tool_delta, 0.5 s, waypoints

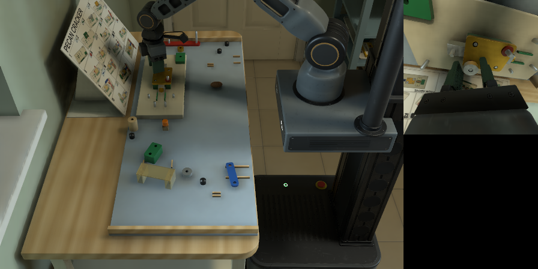R -175 946 1309, 0 100 0, 36 0 -93, 36. Base. Camera 1025, -2 70 72, 100 2 0

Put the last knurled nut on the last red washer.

R494549440500500468506 B500500500
